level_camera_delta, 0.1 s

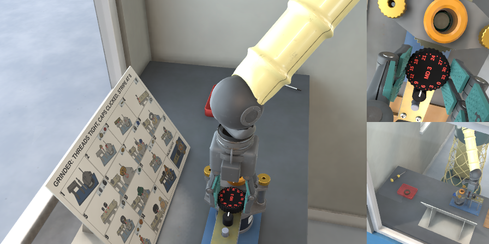R 67 593 497, -1 100 0, 97 1 -26, 54. Base. Camera 760, -3 63 78, 100 5 0

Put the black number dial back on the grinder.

R500505500500500499490 B500500500
